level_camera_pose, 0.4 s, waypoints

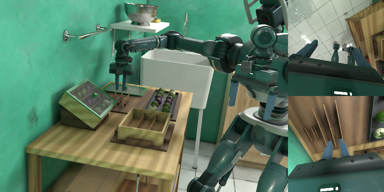R -77 456 1563, 1 100 0, 98 -1 -19, 22. L 333 288 892, 0 100 0, -61 0 79, 110. Base. Camera 1318, 3 30 95, 100 -9 0
R481614641501600500598499481022 L583572473500600500439500579110 B500500500

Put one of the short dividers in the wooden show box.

R470616650501600501598499482022
